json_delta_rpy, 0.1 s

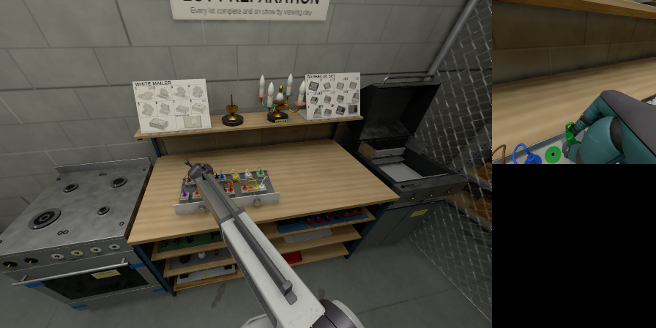R 905 226 107, 43 35 -83, 65 -76 1, 0, tips 15 40 122, 16 62 122, 7 33 71, -8 29 65, -17 30 57. Base. Camera 39 152 825, 77 -18 -61, -23 -97 0

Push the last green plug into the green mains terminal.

{"arm": {"position": {"x": -0.2, "y": -1.0, "z": 0.1}}}
